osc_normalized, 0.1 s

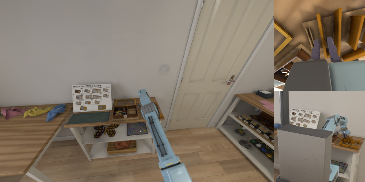R 824 18 859, 25 -12 -96, -45 -89 0, 20. Base. Camera 29 176 1536, 85 -8 -52, -10 -100 0

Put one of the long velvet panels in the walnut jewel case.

[-0.005, -0.012, -0.003, 0.000, 0.000, 0.000, 0.44, 0.000, 0.000, 0.000]
